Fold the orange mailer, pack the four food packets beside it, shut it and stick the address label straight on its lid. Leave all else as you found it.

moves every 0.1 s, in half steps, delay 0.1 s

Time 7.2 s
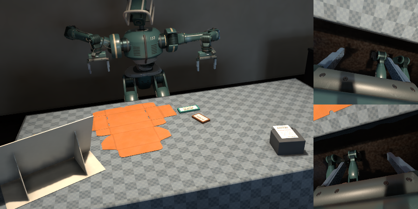C527 R395667722500600501402501481110e344609776 L576680745500600499402500481110e601638816

hold
R500494500 L500494500
R500482500e500482500 L500482500e500482500
R500466500e500464500 L500466500e500464500
R500454500e500456500 L500454500e500456500
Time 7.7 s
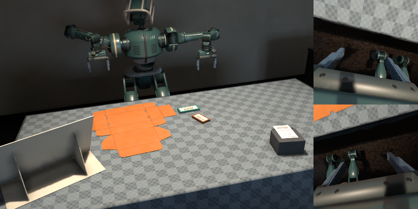C527 R395662722500600501402501481110e344605777 L576676745500600499402500481110e601634815

R500452500e501456502 L500452500e500458500
R500454500e501458502 L500454500e500458500
R500460500e500460500 L500460500e500462500
R500460500e500460500 L500460500e500462500
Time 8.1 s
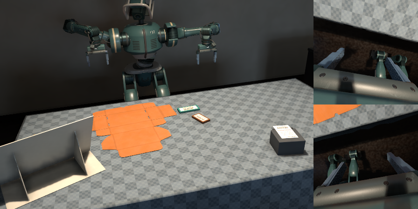C527 R395652722500600501402501481110e344596777 L576666745500600499402500481110e601625815

R500466500e499462498 L500466500e500460500
R500478500e497470499 L500478500e501466502
hold
hold
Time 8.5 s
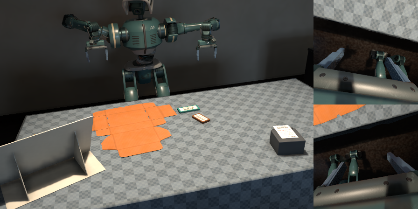C527 R395647722500600501402501481110e344590776 L576661745500600499402500481110e601619815

R500500500
hold
hold
B500499500
B501496500
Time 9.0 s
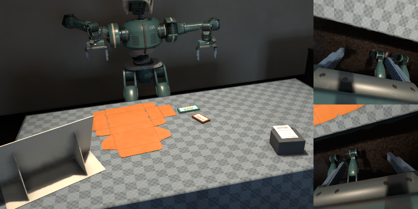C527 R395647722500600501402501481110e344590776 L576661745500600499402500481110e601619816

B503491500
B505487500
B506482500
B507478500
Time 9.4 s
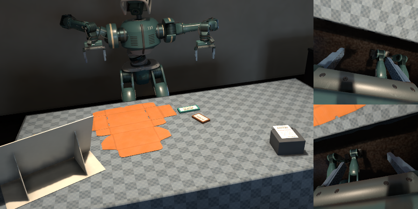C527 R390647719500600501402500481110e339590774 L571661742500600499402500481110e596619813

B508474500
B510471500
B511468499
B511466499
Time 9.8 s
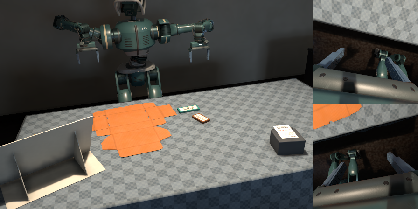C527 R379647712500600501402500482110e328590767 L560661735500600499402500481110e584619806

B511464500
B512463500
B513463500
B512464500
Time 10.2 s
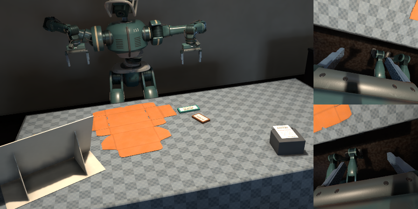C527 R364647704500600501402501482110e313590759 L545661727500600499402500481110e570619798

B511464500
B511466499
B511469499
B510471500
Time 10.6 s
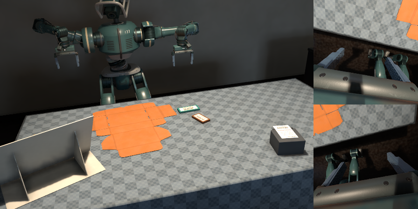C527 R350647697500600501402501482110e299590752 L531661719500600499402500482110e556619790

B508474500
B507479500
B506483500
B504487500
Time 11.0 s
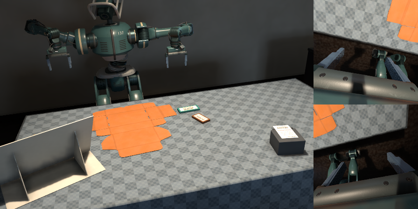C527 R341647692501600501402501482110e291590748 L522661715500600499402500482110e548619786

B502491500
hold
hold
hold
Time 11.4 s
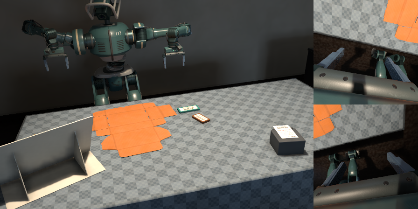C527 R339647691500600501402501482110e288590746 L519661713500600499402500482110e544619784

hold
hold
hold
R497500497499502498500
